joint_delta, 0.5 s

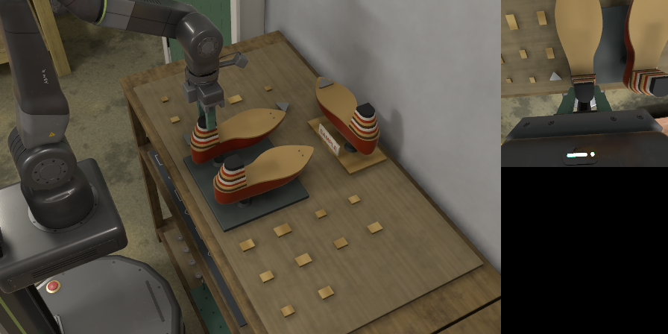R joints -3 16 103 0 61 3, 424 -45 1033, 0 -1 -100, 1 -100 1, 35. Torso joints 467. Base. Camera 106 -908 1919, 29 59 -76, 90 -44 0

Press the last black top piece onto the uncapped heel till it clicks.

R499500501500499501511 B500500500
